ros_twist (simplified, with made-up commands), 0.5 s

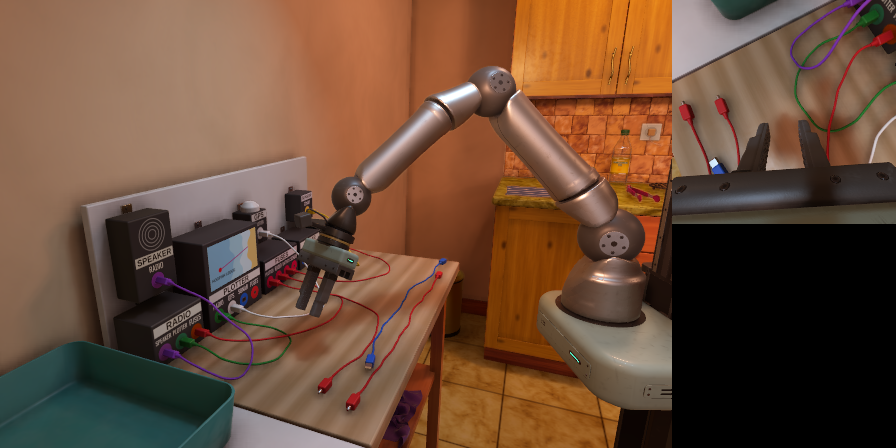R 645 118 95, 36 35 -87, 70 -72 0, 31. Base. Camera 569 856 454, 3 -96 -26, -100 -3 -1

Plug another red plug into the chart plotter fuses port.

twist: {linear: {x: -0.065, y: 0.194, z: -0.065}, angular: {x: -0.01, y: 0.01, z: 0.72}}
gripper: {position: 0.031}
cmd_vel: {linear: {x: 0.000, y: 0.000}, angular: {z: 0.000}}
